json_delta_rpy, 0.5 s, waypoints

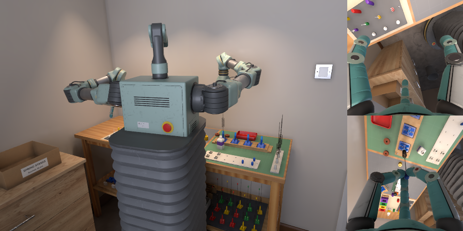R 611 -145 1096, 0 0 -100, -94 34 0, 5, tips 0 -9 144, 11 5 146, -11 4 145. L 374 440 1038, 0 0 -100, 0 -100 0, 142, tips 0 82 147, 71 -41 147, -71 -41 147. Base. Camera -825 -401 1446, 88 37 -30, 37 -93 -5

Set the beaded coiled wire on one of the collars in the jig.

{"right": {"position": {"x": 8.0, "y": -3.8, "z": -12.8}, "grip": 0.02, "thumb": {"thumb_x": 0.0, "thumb_y": 2.2, "thumb_z": -1.1}, "index": {"index_x": -22.0, "index_y": -4.0, "index_z": -12.0}, "middle": {"middle_x": 20.9, "middle_y": -3.5, "middle_z": -11.7}}, "left": {"position": {"x": 0.2, "y": 0.0, "z": -0.1}, "rotation": {"roll": 0.1, "pitch": 0.0, "yaw": 0.0}}, "base": {"forward": 0.0, "left": 0.1, "turn_left": 0.0}}
